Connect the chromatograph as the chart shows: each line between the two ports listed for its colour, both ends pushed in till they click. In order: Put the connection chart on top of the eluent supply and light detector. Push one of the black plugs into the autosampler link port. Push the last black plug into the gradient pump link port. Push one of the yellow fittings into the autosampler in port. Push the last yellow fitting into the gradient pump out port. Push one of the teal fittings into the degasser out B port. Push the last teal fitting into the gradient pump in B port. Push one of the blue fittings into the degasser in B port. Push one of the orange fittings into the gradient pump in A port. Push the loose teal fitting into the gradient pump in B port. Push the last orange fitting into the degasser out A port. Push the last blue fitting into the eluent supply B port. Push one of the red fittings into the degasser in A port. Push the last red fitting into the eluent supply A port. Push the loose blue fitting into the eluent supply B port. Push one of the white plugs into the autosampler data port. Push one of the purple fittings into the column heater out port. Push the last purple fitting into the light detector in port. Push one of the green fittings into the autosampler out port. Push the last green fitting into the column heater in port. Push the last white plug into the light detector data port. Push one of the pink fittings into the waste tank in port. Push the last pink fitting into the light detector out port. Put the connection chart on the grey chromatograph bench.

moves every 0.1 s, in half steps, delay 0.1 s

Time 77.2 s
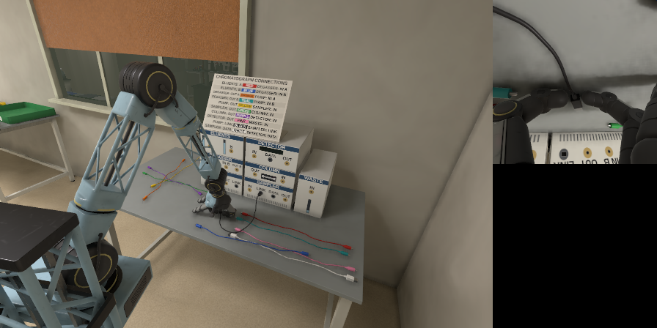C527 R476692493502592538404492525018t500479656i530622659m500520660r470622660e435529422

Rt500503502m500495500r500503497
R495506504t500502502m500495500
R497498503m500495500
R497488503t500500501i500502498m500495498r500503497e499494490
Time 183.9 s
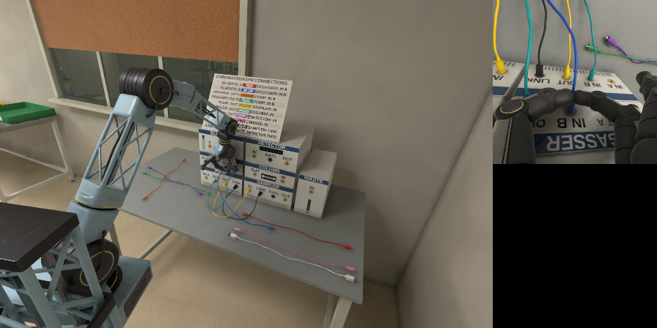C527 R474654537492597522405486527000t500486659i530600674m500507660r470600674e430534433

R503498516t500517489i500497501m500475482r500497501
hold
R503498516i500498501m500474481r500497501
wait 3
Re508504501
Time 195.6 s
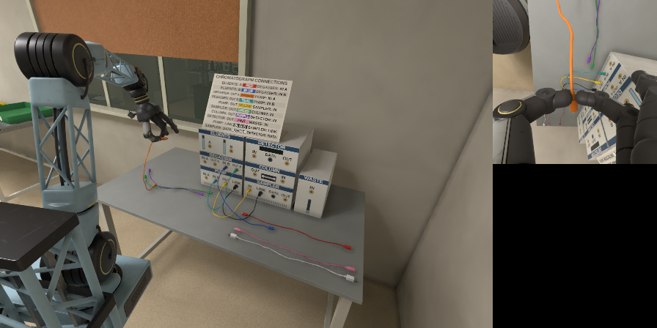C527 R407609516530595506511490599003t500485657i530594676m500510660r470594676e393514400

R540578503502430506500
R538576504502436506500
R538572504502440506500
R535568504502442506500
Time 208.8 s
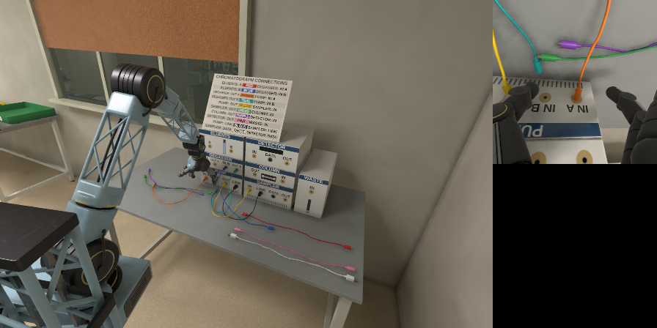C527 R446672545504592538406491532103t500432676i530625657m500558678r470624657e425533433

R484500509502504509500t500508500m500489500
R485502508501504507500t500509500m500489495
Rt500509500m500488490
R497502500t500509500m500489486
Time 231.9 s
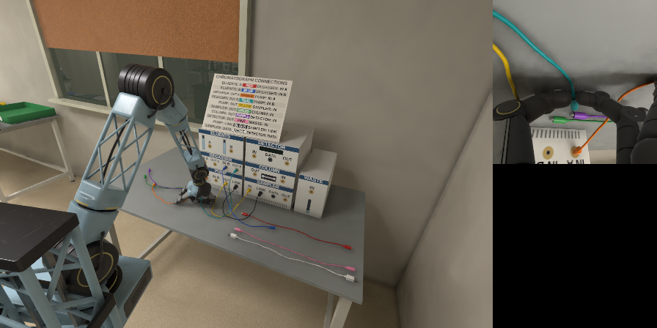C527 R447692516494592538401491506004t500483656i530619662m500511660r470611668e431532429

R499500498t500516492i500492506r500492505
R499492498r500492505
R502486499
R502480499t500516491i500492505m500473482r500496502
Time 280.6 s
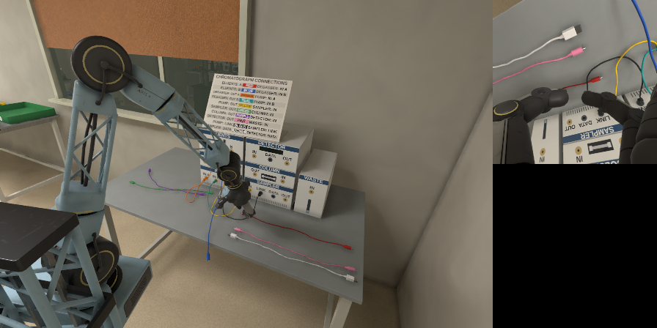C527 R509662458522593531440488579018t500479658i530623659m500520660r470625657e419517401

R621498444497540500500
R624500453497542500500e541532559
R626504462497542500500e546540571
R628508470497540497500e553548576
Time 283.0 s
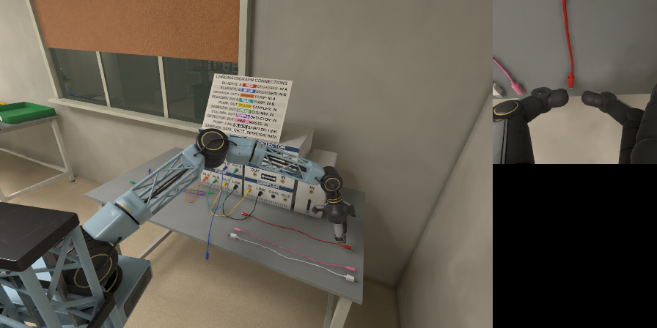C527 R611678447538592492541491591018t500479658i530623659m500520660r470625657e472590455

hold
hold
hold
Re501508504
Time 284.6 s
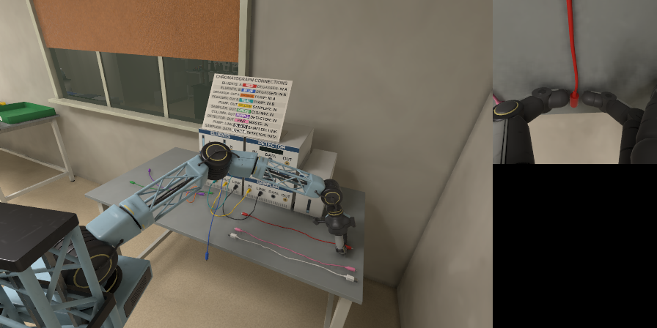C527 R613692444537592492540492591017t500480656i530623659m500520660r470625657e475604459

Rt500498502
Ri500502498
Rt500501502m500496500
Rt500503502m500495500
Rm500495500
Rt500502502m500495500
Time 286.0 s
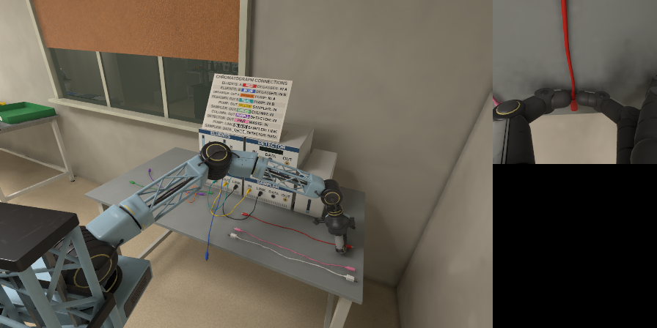C527 R613692445538592493540490591005t500484656i530617664m500511659r470615665e475603459

Rt500515492i500492506r500492505
Rr500492505
R500502497i500493505r500492505
R500496497r500492505
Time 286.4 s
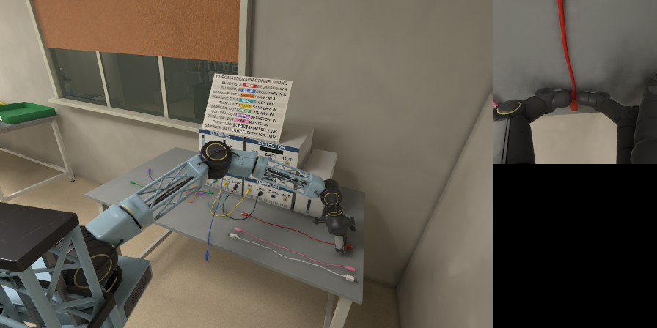C527 R613692445538592494540489591004t500484657i530614666m500511660r470605671e475603459

R500488497
R497482497
R499478498
R500472500t500513492i500501500m500479486r500498501
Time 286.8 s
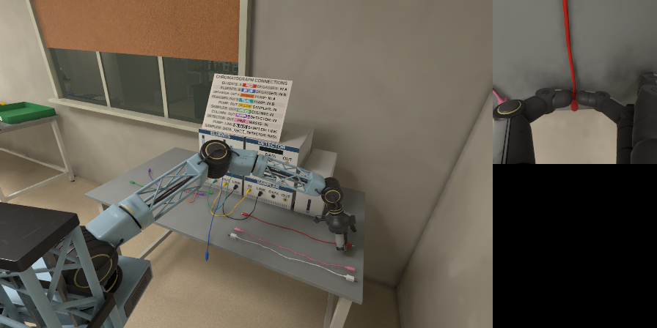C527 R613688445538592493540490591004t500484657i530605672m500512660r470599675e474601458

R500464500t500509494i500501500m500484490r500497501
R500460500t500506497m500489494e494488500
R500470500r500498501
R500488500r500498501
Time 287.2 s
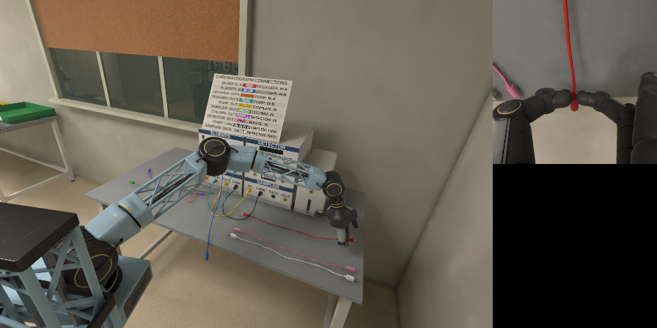C527 R613681445538592493540491591004t500484657i530606672m500511660r470596676e473599458

Ri500502499
hold
hold
hold
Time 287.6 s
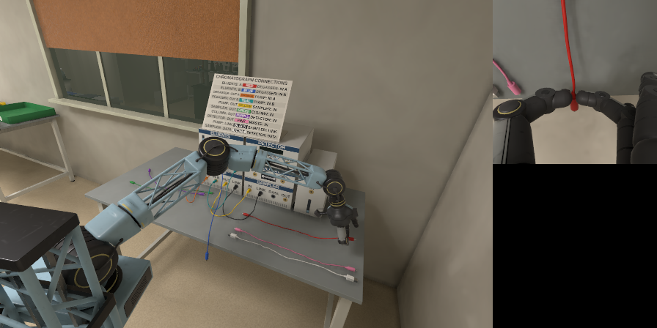C527 R613681445537592492540491591004t500484657i530607671m500511660r470595677e474599458

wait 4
R498478501500498500500
R498452501
R499424498500496500500t500508495r500500499e492464491
R499410498500494500500t500507496e492458488
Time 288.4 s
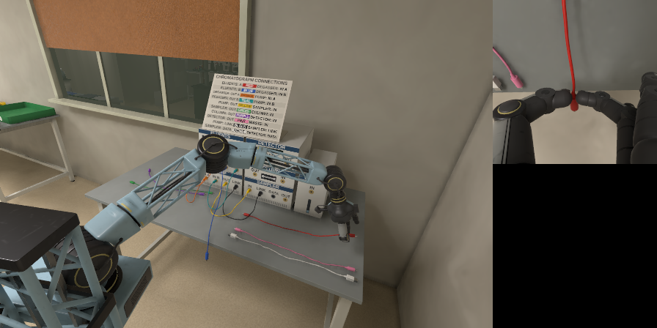C527 R613672445538592493538491592004t500484657i530607671m500511660r470594677e472594457

R496394498500494500500e491452484
R496382498500494500500e492448478
R496378498500492500500t500508495e494452478
R497378497500492500500t500509494m500486492e500468484
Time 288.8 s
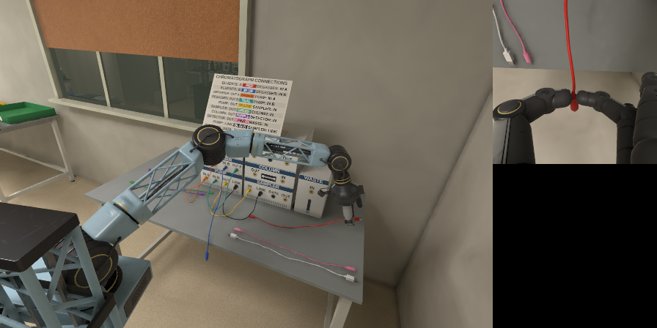C527 R612648445538592495533491594004t500484657i530607671m500511660r470595676e470583453

R490378501501492502500t500511493m500484490e495468486
R481382503498490501500t500512492m500481488e489452478
R470392505500488500500t500514491m500479486e475436477
R461406507500486500500t500515490m500477485
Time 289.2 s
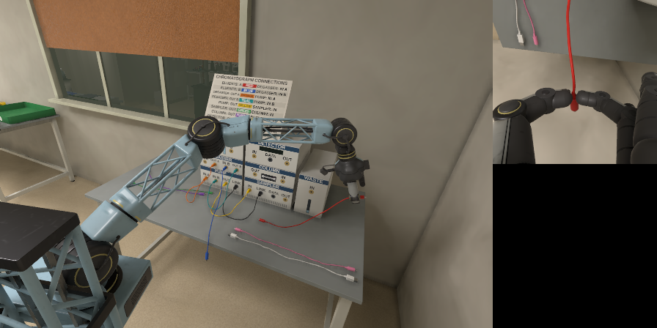C527 R608623445539592498526491596004t500484657i530607671m500512660r470595676e467573449

R447414512500484500500
R430416514498480501500
R412418518500478503500e422434499
R402426522501476502500e411434501
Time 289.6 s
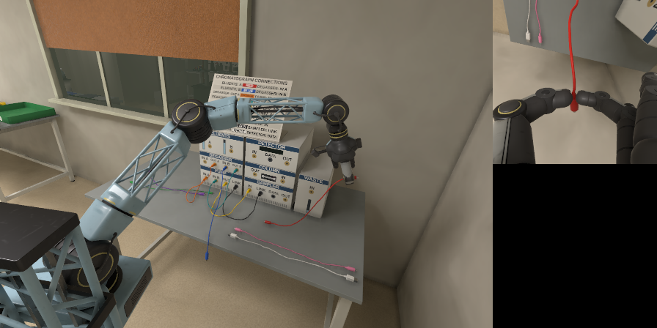C527 R594605448538592503512491599004t500484657i530607671m500511660r470595676e453559448

R399438525500474500500e402434498
R394440524498474501500e399434490
R391444524498474501500e402438482
R391444524500474503500e402442477
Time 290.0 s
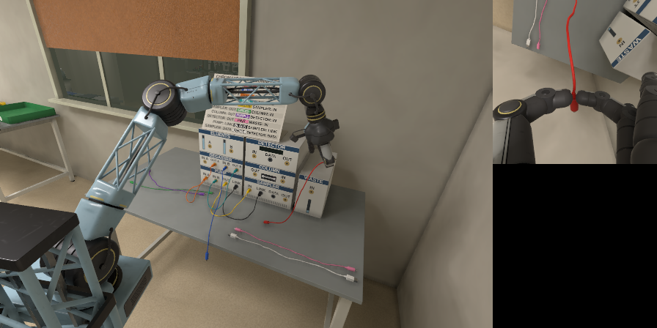C527 R572593453538592511493491599004t500484657i530607671m500511660r470595676e431545446

R391444524500474503500e407446470
R394444524498474501500e409448463
R401450523498476501500e416454462
R411454520498480501500e430462463
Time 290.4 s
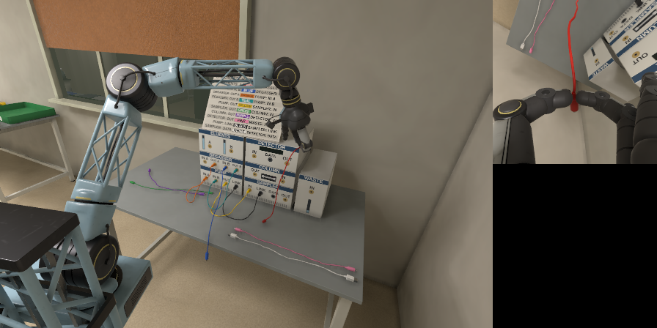C527 R550581458535592518474491596004t500485657i530607671m500511660r470595676e411533438

R427460516498482504500e444470467
R441468515500486503500e457478472
R460480509500490503500
R481492506t500514491m500479487r500499501
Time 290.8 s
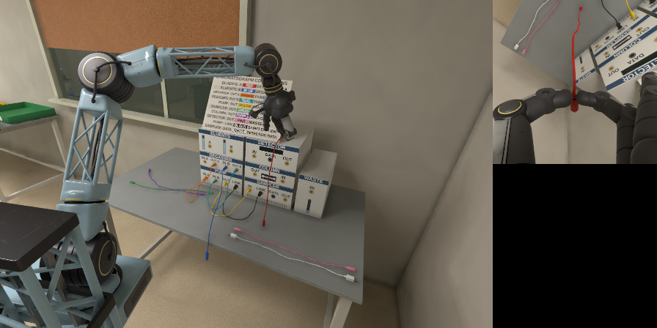C527 R536575461532592521464491593004t500485657i530607671m500511660r470595676e401528432

Rt500511493m500483490r500498501
R501500502t500508494i500499501m500488493r500497502
Rt500506496m500490495r500498501
Ri500499500
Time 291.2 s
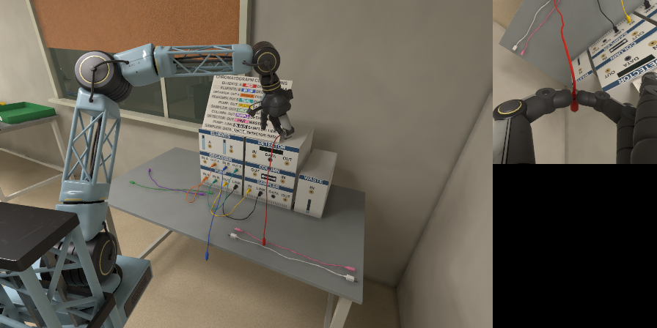C527 R536574461532592521464491593004t500485657i530606671m500511660r470593677e401528432

Ri500501499r500501499
hold
Re502486475
Re502474453
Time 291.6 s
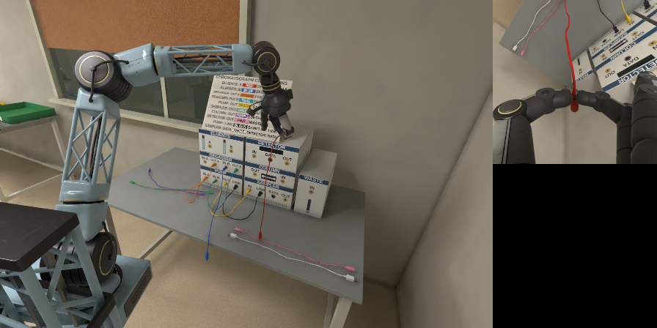C527 R536575461532592521464491593004t500484657i530602674m500511660r470593676e401527430

Rt500507495r500501500e505470445
Rt500508495m500489494e506474447
Rt500507495m500490495e508476448
Re509478450
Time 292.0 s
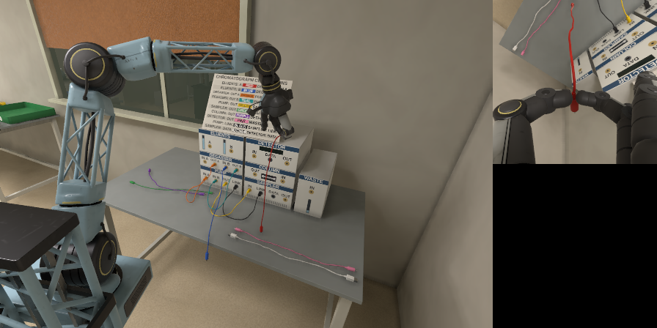C527 R536575461532592521464491593004t500485657i530602674m500511660r470595676e402521419

Re509480452
Re511484455
Re511484455
R500500500e513486457
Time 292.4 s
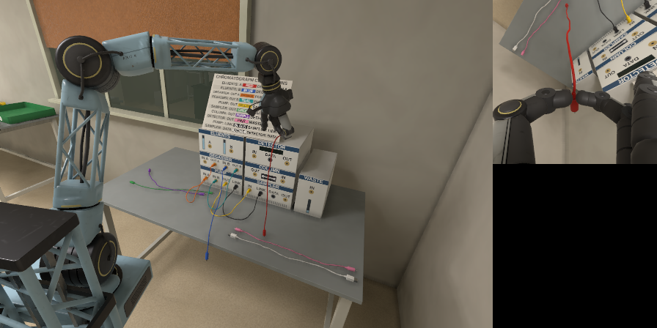C527 R536574461532592521464491593004t500485657i530602674m500511660r470594676e405518409

Re513488460
Re514490464
Re512490465
Re512492468
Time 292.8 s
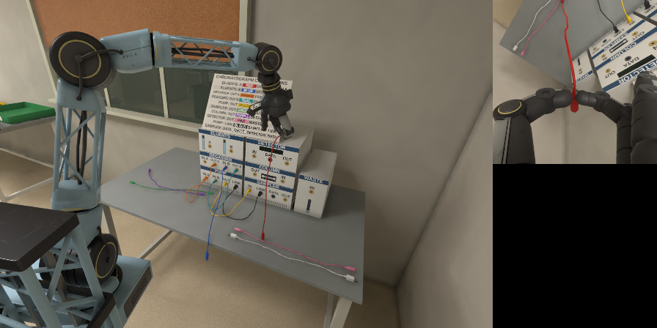C527 R536574461532592521464491593004t500485657i530602674m500511660r470594676e408515402

R500500500e512494471
Re512496474
hold
hold
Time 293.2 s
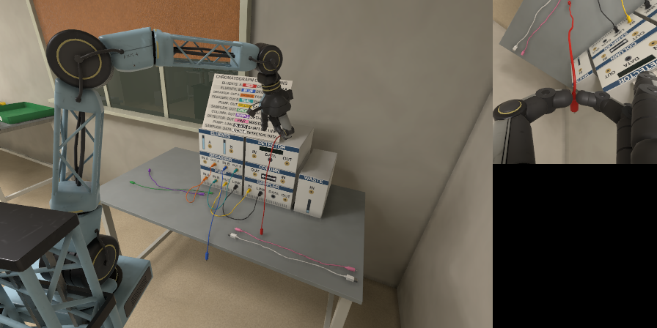C527 R536574461532592521464491593004t500485657i530602674m500511660r470594676e410514397

hold
hold
hold
hold
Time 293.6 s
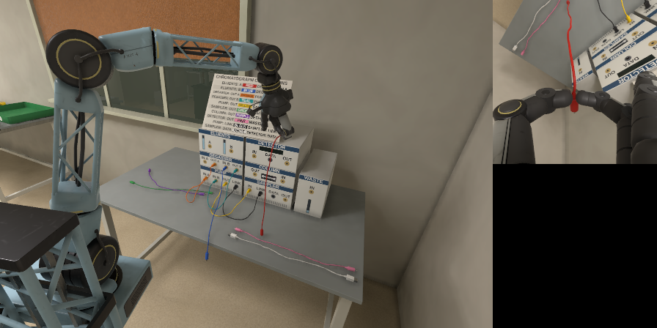C527 R536574461532592521464491593004t500485657i530602674m500511660r470594676e410514397

hold
hold
hold
hold
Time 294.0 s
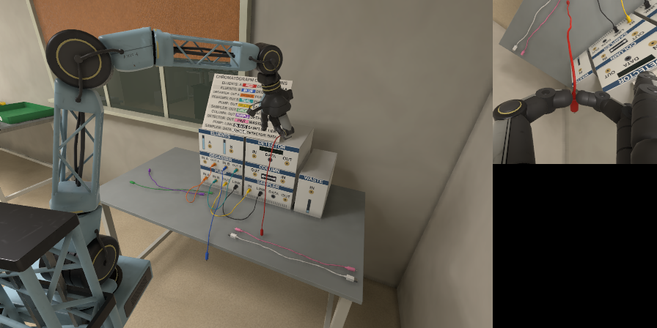C527 R536574461532592521464491593004t500485657i530602674m500511660r470594676e410514397

hold
R477496504500498500500
R450492509500496500500
R421488513500494500500
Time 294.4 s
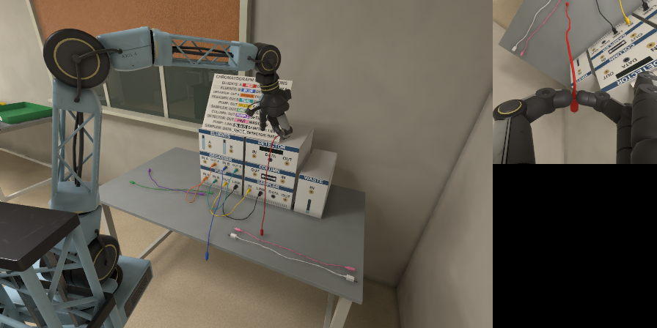C527 R531574462531592522463491592004t500485657i530602674m500511660r470594676e408513392

R402486519498492501500t500508495
R389486525498490504500
R381484528498488504500t500509493m500487493
R378488530500486503500t500511492m500484491
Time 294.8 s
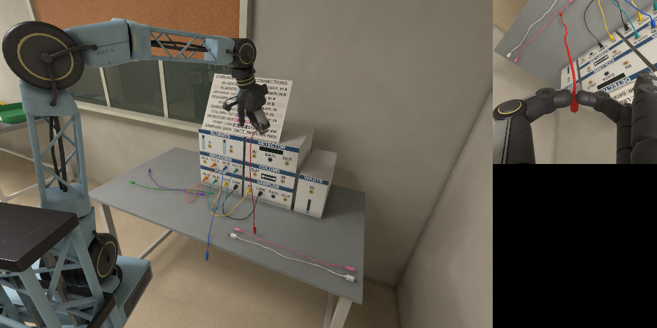C527 R509571467529593523456491590004t500485657i530602674m500511660r470594676e403510373

R376490534498484504500t500512491m500482489
R377494539500482506500t500514490m500480487
R379496544500482506500t500515490m500478486
R381498543497482505500
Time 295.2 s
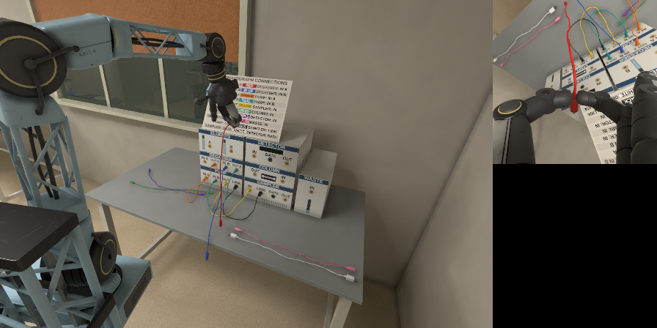C527 R483570475525593527446490584003t500485657i530602674m500511660r470594676e403511359

R381500549497482505500
R382504550500480506500t500515489
R382504548500480506500
R384512546498480507500
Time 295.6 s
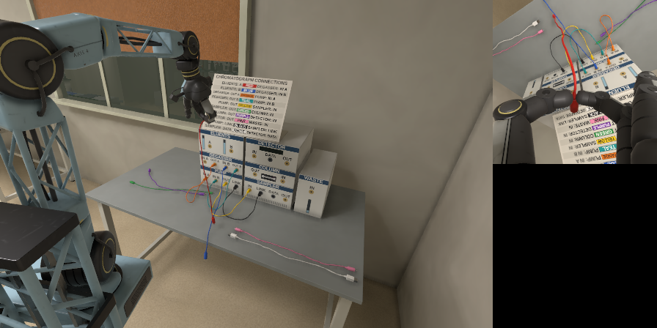C527 R457570484519594528435490576003t500485657i530602674m500511660r470594676e403511357

R385530548497478505500t500513490m500479487
R392550544498478504500t500514490
R400562540500480506500t500515489m500477485
R408576538500480506500
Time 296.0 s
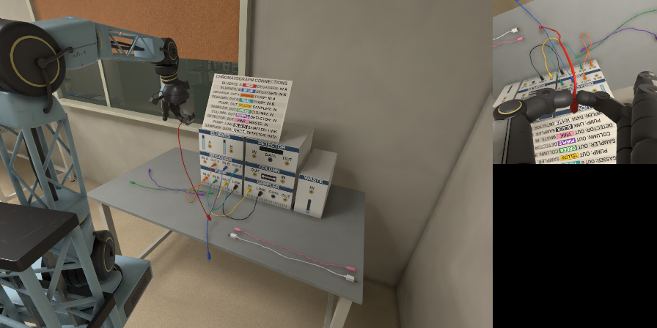C527 R434579494512595529425489565003t500485657i530602674m500511660r470594676e402510361

R414584535497480505500m500477486
R420582530498480504500
R427578529498482504500
R429580528498482504500
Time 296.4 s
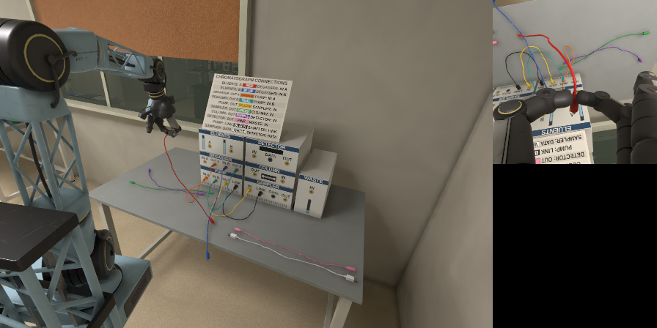C527 R417596501506596528417489554003t500485657i530602674m500511661r470594676e400510368

R426588533500482506500
R431596537498482504500
R446602542498482504500
R476606548500482503500
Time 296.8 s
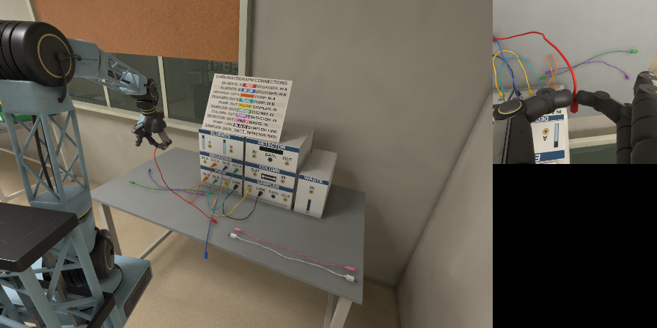C527 R402616509500596527411488543003t500485657i530602674m500511661r470594676e395511382

R511608552500484503500
R548600551500484503500
R578588549500486503500
R595576547500488503500
